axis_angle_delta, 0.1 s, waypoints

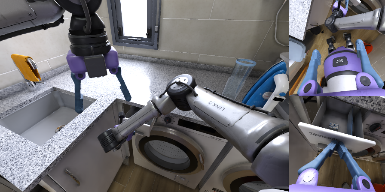R 541 -138 804, 58 -58 -57, -71 -71 0, 0. L 375 -32 1139, 0 0 -100, 0 -100 0, 100. Camera 120 -33 1322, 75 -31 -58, -38 -92 0

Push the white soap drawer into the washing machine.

right position: 3.9 -3.9 0.1; rotation: 0.52 0.76 -0.40 0.7
left position: 0.0 -0.1 0.0
